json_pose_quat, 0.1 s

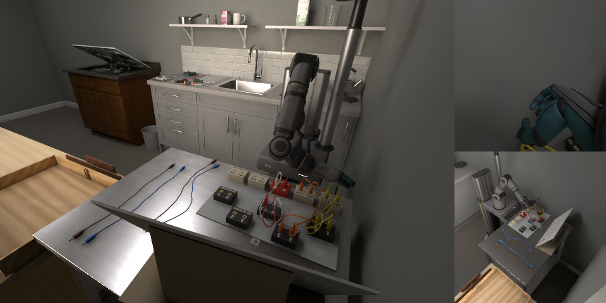R 388 253 228, -52 66 -54, 68 70 20, 11, tips 14 23 90, 14 56 91, 5 36 62. Base. Camera 1025 187 621, -78 -40 -49, -47 88 1
{"arm": {"position": [0.388, 0.253, 0.228], "rotation": [0.402, -0.286, -0.830, -0.260], "gripper": 0.011, "thumb": [0.014, 0.023, 0.090], "index": [0.014, 0.056, 0.091], "middle": [0.005, 0.036, 0.062]}, "base": [0.000, 0.000, 0.000]}

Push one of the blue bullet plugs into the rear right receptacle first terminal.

{"arm": {"position": [0.388, 0.251, 0.228], "rotation": [0.402, -0.292, -0.829, -0.257], "thumb": [0.014, 0.022, 0.090], "index": [0.014, 0.057, 0.091]}}
